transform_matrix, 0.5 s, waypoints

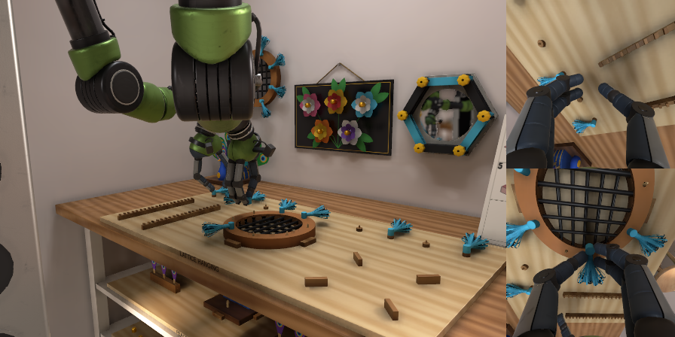R 452 119 827, -3 -1 -100, -99 -17 3, 6, tips 0 -12 145, 12 12 147, -12 11 147. L 533 311 819, 20 -16 -97, -77 58 -26, 22, tips 0 20 145, 12 -19 147, -12 -18 146. Base. Camera -181 -543 1048, 70 70 -17, 70 -71 -2
right matrix: 0.168 -0.985 -0.028 0.452 -0.986 -0.168 -0.008 0.119 0.003 0.029 -1.000 0.827; gripper: 0.006; thumb: 0.000 -0.012 0.145; index: 0.012 0.012 0.147; middle: -0.012 0.011 0.147
left matrix: -0.601 -0.772 0.204 0.533 -0.799 0.580 -0.159 0.311 0.005 -0.259 -0.966 0.819; gripper: 0.022; thumb: 0.000 0.020 0.145; index: 0.012 -0.019 0.147; middle: -0.012 -0.018 0.146
base: 0.000 0.000 0.000

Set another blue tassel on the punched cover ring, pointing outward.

right matrix: 0.438 -0.899 -0.028 0.424 -0.899 -0.437 -0.015 0.155 0.001 0.032 -0.999 0.809; gripper: 0.000; thumb: 0.000 -0.004 0.142; index: 0.012 0.004 0.144; middle: -0.012 0.003 0.144
left matrix: -0.995 -0.100 0.004 0.599 -0.100 0.993 -0.058 0.407 0.002 -0.058 -0.998 0.819; thumb: 0.000 0.021 0.146; index: 0.012 -0.018 0.147
